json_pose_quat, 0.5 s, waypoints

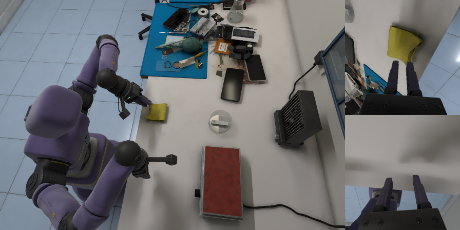R 431 -83 58, 7 -1 -100, 26 -97 2, 36. L 388 162 54, 57 1 -82, -82 -7 -57, 14. Camera 571 -198 700, -11 44 -89, 99 11 -6
{"right": {"position": [0.431, -0.083, 0.058], "rotation": [0.007, 0.991, 0.132, 0.033], "gripper": 0.036}, "left": {"position": [0.388, 0.162, 0.054], "rotation": [0.208, -0.699, 0.650, -0.216], "gripper": 0.014}}

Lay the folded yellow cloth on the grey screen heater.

{"right": {"position": [0.424, 0.021, 0.067], "rotation": [0.008, 0.900, 0.425, 0.097]}, "left": {"position": [0.412, 0.259, 0.089], "rotation": [0.131, -0.773, 0.600, -0.161]}}
